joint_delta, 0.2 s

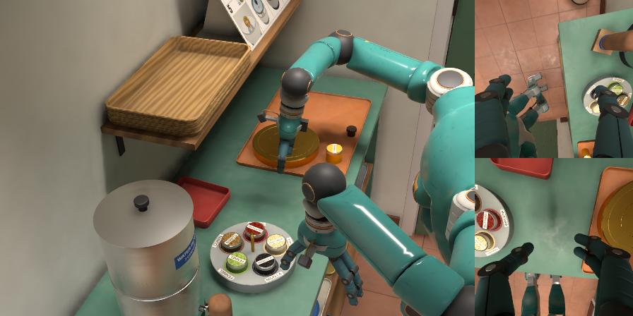R joints 113 63 -63 112 -89 96 -12, 501 -128 149, 14 -1 -99, -5 -100 0, 63, tips 0 -41 145, 12 40 147, -12 40 147. L joints 122 108 -68 124 -64 100 24, 384 337 227, 0 0 -100, 92 -40 0, 126, tips 0 75 145, 12 -74 147, -12 -74 147. Torso joints 342. Camera 371 1083 1087, 16 -78 -61, -99 -16 -6

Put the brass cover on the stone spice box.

R476583513506522499474501t500499500i500500500m500500500 L498499499501498498500500 T502
